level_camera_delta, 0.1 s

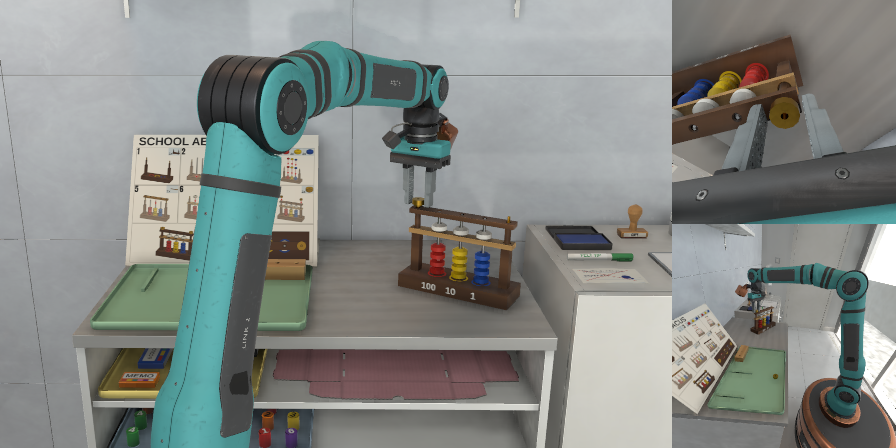R 166 418 1437, 0 100 -1, -82 0 57, 34. Camera 599, 0 31 95, 100 0 0

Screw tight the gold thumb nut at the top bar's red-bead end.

R500500501501432500500
